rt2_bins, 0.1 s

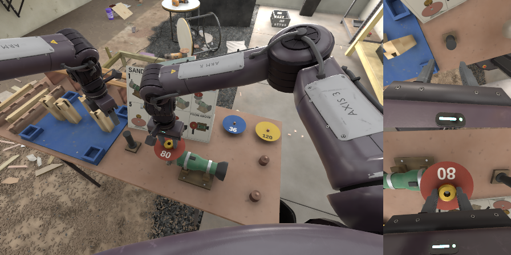R 474 16 178, 0 0 -100, 41 91 0, 38. L 591 218 228, 0 0 -100, -78 -62 0, 52. Base. Camera 131 -11 723, 59 -10 -80, -16 -99 0

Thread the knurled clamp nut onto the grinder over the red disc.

0 128 128 128 127 128 87 189 128 128 128 128 128 128 134 128 128 128
